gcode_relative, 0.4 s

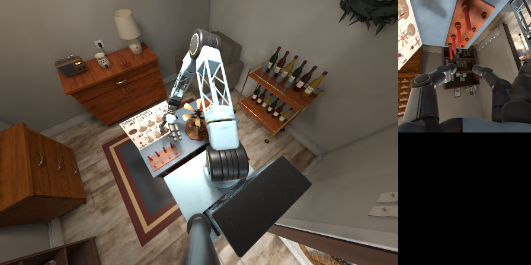R 557 101 222, -38 62 -68, -91 -38 16, 36, tips 0 -31 176, 30 125 157, 0 29 178, -30 124 157. Camera -5 167 1149, 40 -28 -87, -57 -82 0

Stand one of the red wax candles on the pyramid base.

G91 G1 X-9.0 Y58.7 Z-67.2 A5.0 B-4.0 C-5.1 S36.4
